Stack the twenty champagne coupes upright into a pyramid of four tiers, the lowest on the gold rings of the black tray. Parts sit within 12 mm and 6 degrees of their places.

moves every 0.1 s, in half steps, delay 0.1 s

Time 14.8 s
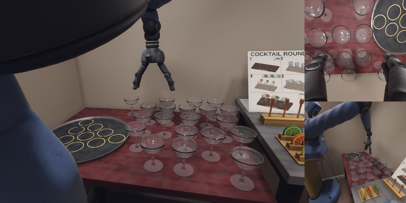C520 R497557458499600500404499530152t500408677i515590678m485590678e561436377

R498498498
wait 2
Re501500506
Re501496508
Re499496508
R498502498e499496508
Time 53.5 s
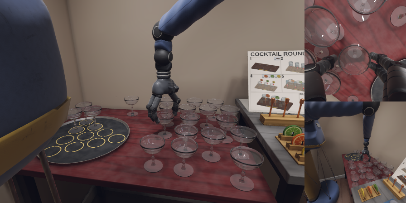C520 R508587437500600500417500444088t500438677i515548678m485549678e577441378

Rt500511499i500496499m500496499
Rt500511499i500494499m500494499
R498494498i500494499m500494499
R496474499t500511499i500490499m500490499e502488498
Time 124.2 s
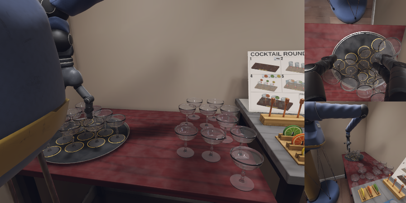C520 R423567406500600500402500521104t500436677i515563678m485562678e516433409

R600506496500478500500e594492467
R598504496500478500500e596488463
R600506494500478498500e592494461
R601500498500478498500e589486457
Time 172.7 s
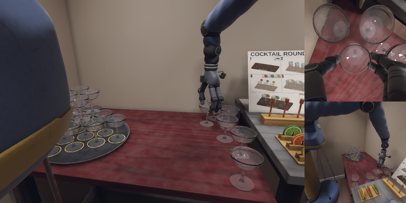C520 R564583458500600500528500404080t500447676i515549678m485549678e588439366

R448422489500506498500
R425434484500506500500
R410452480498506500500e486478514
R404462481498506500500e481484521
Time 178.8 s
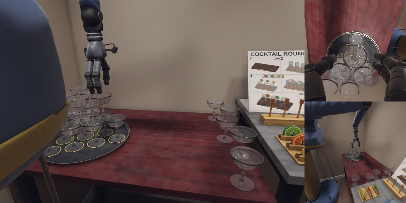C520 R443546433500600500489500401104t500436677i515562678m485562678e538420400

R598500493500522500500
R600512494498524500500
R598518495498522500500e575518457
R598520493500522498500e571514456
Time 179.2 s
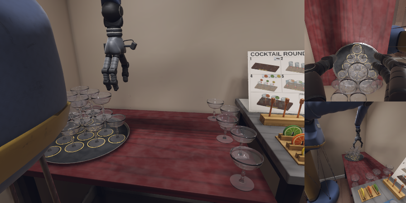C520 R464545432499600500472500404104t500436677i515562678m485562678e556420391

R596520493502522498500e572516452
R596520493500522500500e568518450
R598522493500524500500
R598522493500524498500
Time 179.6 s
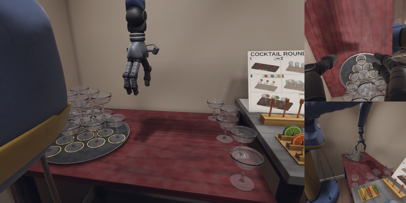C520 R486550431500600500456500410104t500436677i515562678m485562678e572423380

R598522493500522498500
R598520495500522500500
R596520495500522500500e555516444
R598520493500522498500e549514447
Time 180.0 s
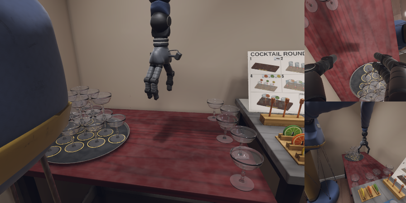C520 R508555430499600500441499419104t500436677i515562678m485562678e586428367

R596520493502522498500e545514447
R596522493502522498500
R596520493500522500500
R596518495500522500500
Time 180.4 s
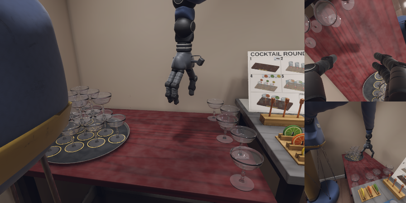C520 R530561429500600500428500431104t500436677i515562678m485562678e596430355

R598520495502524498500
R596522493502524498500e528514456
R594524493500522498500
R592526495500522498500
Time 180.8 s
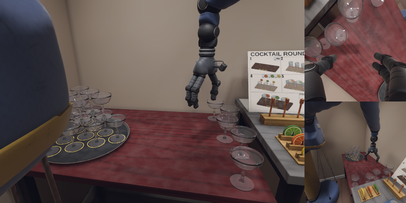C520 R552566427500600500417500445104t500436677i515562678m485562678e604434344

R586530494502522500500
R574536494502520500500
R552538495500516498500e507524491
R528532498500510498500e500516502
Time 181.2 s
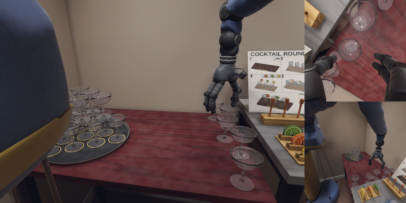C520 R571573426499600500409499459104t500436677i515562678m485562678e609439336

R508516499e499510504
R500500498e502502500
hold
hold
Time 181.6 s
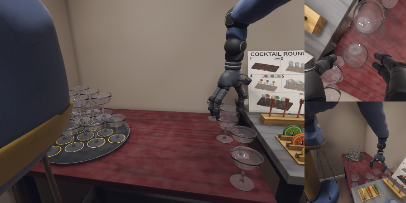C520 R576578426500600500407500463104t500436677i515562678m485562678e609440336

R499518496t500506500i500495500m500495500
R499536494
R499540494i500495500m500495500
R498530498i500495500m500495500
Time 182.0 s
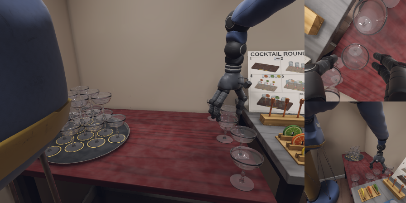C520 R576582426500600499407500463097t500440677i515559678m485559678e608443337

R498516498i500495500m500495500
R498502498t500501500i500495500m500495500
Rt500503500i500495500m500495500
Rt500504500i500495500m500495500
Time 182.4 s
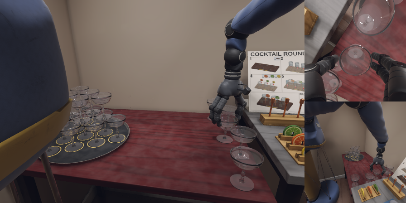C520 R576587426500600500407500463090t500442677i515554678m485554678e608445338

Rt500504500i500495500m500495500
Rt500505500i500495500m500499500
Rt500501500i500499500
Rt500504500i500498500m500497500
Rt500508500i500495500m500493500
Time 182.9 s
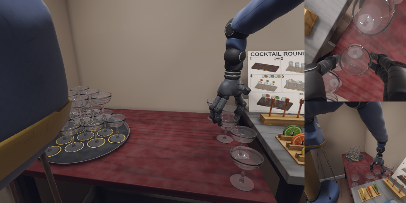C520 R576587426500600500407500463081t500446677i515550678m485550678e608445338

Rt500511499i500492499m500491499
hold
R498492498t500511499i500491499m500490499
R498474498
R496452499
R494430497500504500500e506470487
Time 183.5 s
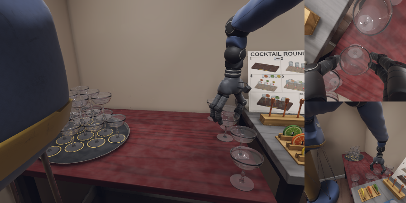C520 R576584426500600500407500463080t500447676i515549678m485550678e608444337

R490412497500510500500e508464483
R482398499500512500500e504462487
R469392498500512500500e501460492
R451398497498512500500e496462501
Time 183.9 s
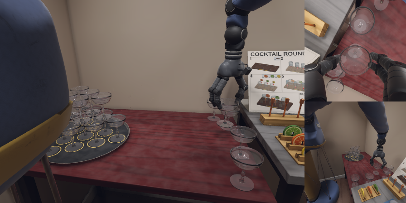C520 R573565425500600501405500469080t500447676i515549678m485550678e610437333

R433410495498514500500e491466509
R415424496498514498500
R402440493498512500500e479474535
R392460495498512500500e470460547
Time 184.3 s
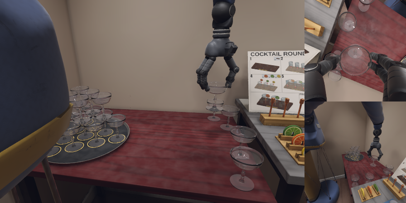C520 R558547425501600501402501479080t500447676i515549678m485550678e609428334

R390472495500512500500e463460554
R388476493500512500500e465480553
R388476491498514502500e467490551
R388478491498514502500e461492556
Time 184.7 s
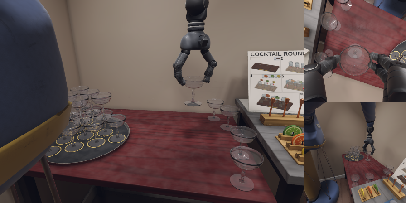C520 R534541424501600501401501489080t500447676i515549678m485550678e601421345

R388480493500512500500e452472559
R388478493500512500500e444456560
R388476493500512502500e443468558
R388478493500512502500e443486558
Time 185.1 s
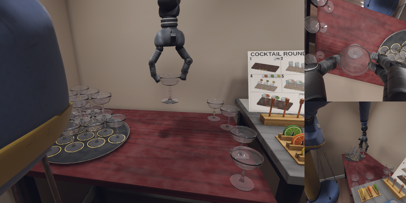C520 R510538422501600500400501499080t500447676i515549678m485550678e590414358

R388480491500512502500e441492559
R390478493500512502500e439494557
R390478493500512500500e437494557
R390478491498512500500e433492556
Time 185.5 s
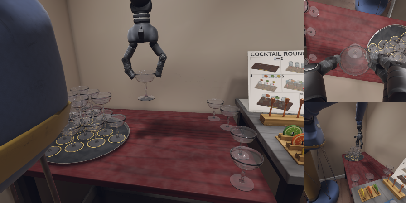C520 R486533421501600501400501508080t500447676i515549678m485550678e576410372

R388478491498512502500e420470551
R388478493500512502500e412454547
R390478493500512500500e414470546
R390478491500512500500e421486543
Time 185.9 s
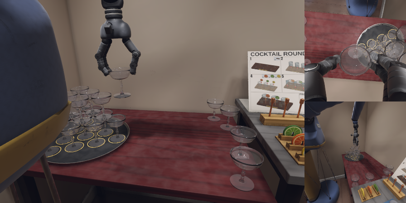C520 R462529420501600500402501518080t500447676i515549678m485550678e557403385

R388478493500512502500e419494541
R390480493500514502500e419498540
R388478493500514502500e414502538
R390480493500512500500e412500534
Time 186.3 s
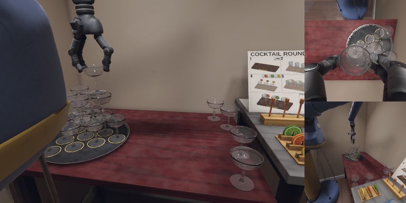C520 R438525419500600500404500528080t500447676i515549678m485550678e537400394

R388480493500512500500e409498531
R388482491502512502500e409502527
R388488491502512502500e409506525
R390504491500512500500e405516525
